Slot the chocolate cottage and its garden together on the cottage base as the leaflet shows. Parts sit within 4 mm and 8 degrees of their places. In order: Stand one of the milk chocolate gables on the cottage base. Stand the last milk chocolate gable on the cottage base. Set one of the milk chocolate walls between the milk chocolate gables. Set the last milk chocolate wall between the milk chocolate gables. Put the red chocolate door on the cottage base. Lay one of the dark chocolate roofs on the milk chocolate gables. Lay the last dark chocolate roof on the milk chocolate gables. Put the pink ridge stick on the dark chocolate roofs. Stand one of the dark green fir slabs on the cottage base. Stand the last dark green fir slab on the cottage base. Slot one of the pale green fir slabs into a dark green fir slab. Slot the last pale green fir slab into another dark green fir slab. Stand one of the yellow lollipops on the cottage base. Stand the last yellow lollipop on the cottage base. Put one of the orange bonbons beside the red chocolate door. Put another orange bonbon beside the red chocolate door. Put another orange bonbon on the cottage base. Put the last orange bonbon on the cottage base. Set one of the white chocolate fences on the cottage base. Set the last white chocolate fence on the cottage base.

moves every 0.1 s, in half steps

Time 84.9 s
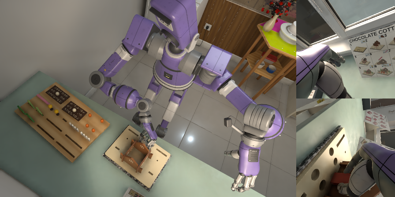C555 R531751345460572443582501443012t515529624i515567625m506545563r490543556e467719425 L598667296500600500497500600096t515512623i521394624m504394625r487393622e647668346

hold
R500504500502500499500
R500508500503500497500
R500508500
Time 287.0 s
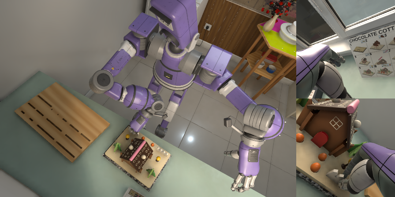C555 R518753367478597510440495420000t515536624i516556626m507545565r490542558e475679390 L598667296500600500497500600096t515512623i521394624m504394625r487393622e647668346

Rt500497500i499503500
Ri499504500m500500502r500499503
Rr500499505
Rm500498505r500499506
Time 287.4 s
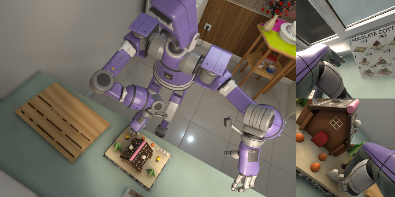C555 R518753367478597510440495420004t515533624i515560626m507545567r490541562e475679390 L598667296500600500497500600096t515512623i521394624m504394625r487393622e647668346

R500498500r500499505
R500490500m500501503
R500482500m500500502
R500480500m500500502
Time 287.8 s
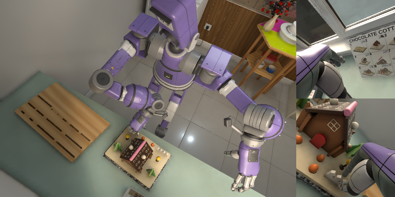C555 R518750367478597510440495420004t515533624i515561626m507544572r490540566e474678390 L598667296500600500497500600096t515512623i521394624m504394625r487393622e647668346

R500482500m500500502
R500490500m500500502
hold
hold
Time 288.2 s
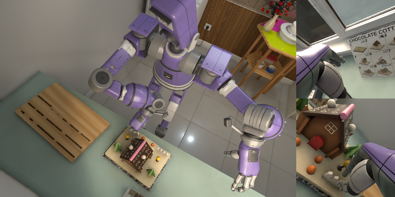C555 R518749367478597510440495420004t515533624i515561626m507543574r490540566e474677390 L598667296500600500497500600096t515512623i521394624m504394625r487393622e647668346

R496486495
R488470492
R474452485e477454512
R460436477e472418516
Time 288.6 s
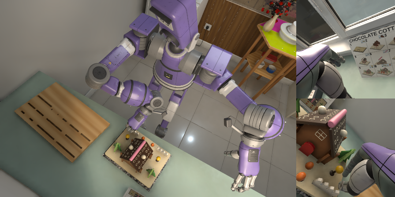C555 R514741365478597510441495420004t515533624i515561626m507543574r490540566e471671391 L598667296500600500497500600096t515512623i521394624m504394625r487393622e647668346

R450424469e466412527
R445420466e460424538
R441418468
R441416472
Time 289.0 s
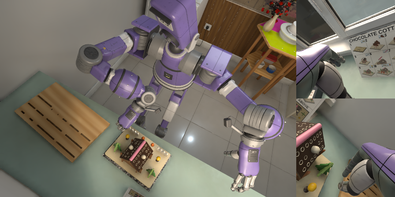C555 R502723358478597510441495420004t515533624i515561626m507543574r490540566e462655399 L598667296500600500497500600096t515512623i521394624m504394625r487393622e647669346

R441408477
R445408488e469448556
R453408502e472446559
R460406512e477450559
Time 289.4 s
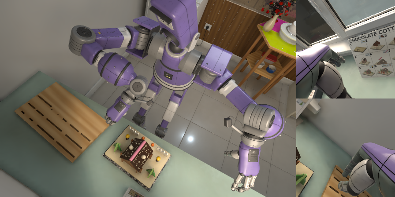C555 R491703356478597510441495420004t515533624i515561626m507543574r490540566e455643411 L598667296500600500497500600096t515512623i521394624m504394625r487393622e648668346

R466406527500500500500e478458563
R469402534e483460563
R476414536e487466557
R479424533
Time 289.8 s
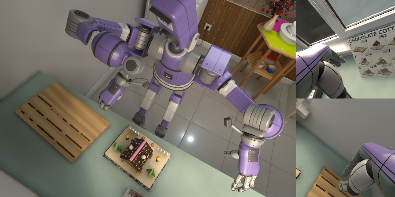C555 R485683363478597509441494420004t515533624i515561626m507543574r490540566e451634425 L598667296500600500497500600096t515512623i521394624m504394625r487393622e647668346

R486448523
R491468515
R496484506
hold
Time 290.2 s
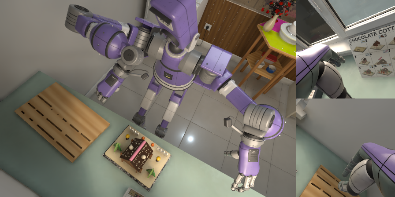C555 R483677366478597509441494420004t515533624i515561626m507543574r490540566e450632430 L598667296500600500497500600096t515512623i521394624m504394625r487393622e647668346

hold
hold
hold
hold
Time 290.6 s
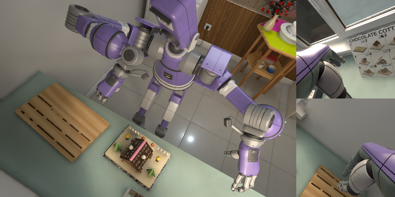C555 R483677366478597510441494420004t515533624i515561626m507543574r490540566e450632430 L598667296500600500497500600096t515512623i521394624m504394625r487393622e647668346

hold
hold
